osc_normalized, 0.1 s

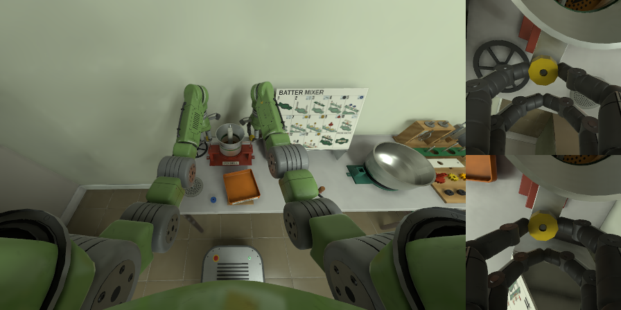R 660 -120 190, 0 0 -100, 94 35 0, 24, tips 18 -20 146, 18 20 146, -18 6 141, -18 -5 142. L 645 140 191, 0 0 -100, -94 -34 0, 24, tips 19 19 146, 18 -20 146, -18 -6 141, -18 5 141. Base. Head 0 55. Camera 109 0 805, 57 0 -82, 0 -100 0

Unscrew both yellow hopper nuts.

[0.000, 0.003, -0.002, 0.000, 0.000, 0.000, 0.56, 0.001, -0.012, -0.003, 0.000, 0.017, -0.005, 0.000, 0.011, -0.002, 0.000, -0.011, -0.003, 0.000, 0.000, 0.000, 0.000, 0.000, 0.000, 0.58, 0.000, 0.011, -0.003, 0.000, -0.014, -0.005, 0.000, -0.011, -0.003, 0.000, 0.012, -0.002, 0.000, 0.000, 0.000, 0.000, 0.000]
